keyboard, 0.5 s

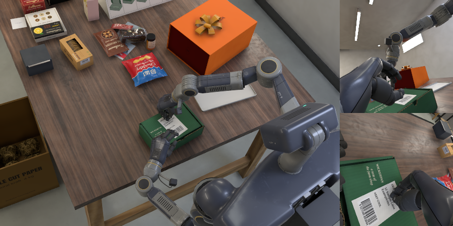R 134 1408 951, 24 97 -6, -94 24 23, 0, tips 14 48 122, 21 51 126, 5 49 125, -12 51 122, -28 88 110. L 155 1364 820, 53 41 74, 9 84 -53, 21, tips 15 -28 124, 23 -64 126, 6 -64 125, -10 -40 66, -22 -39 60. Base. Camera 1496, 8 82 57, 100 -10 0

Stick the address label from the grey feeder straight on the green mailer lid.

R> d16 f14 s25 L> a64 r56 s35
